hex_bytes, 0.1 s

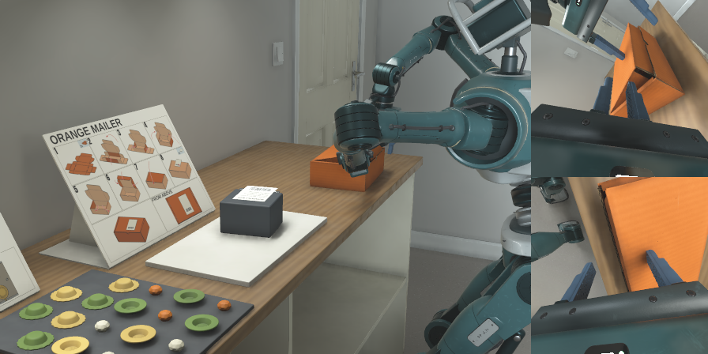R 315 438 1896, -10 99 5, -92 -11 38, 81. L 240 427 1796, 11 14 98, 27 95 -16, 22. Base. Camera 548, 0 27 96, 100 0 0

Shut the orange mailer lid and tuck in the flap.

7FE7DA85284681580144F800800800800800800CBB800800800
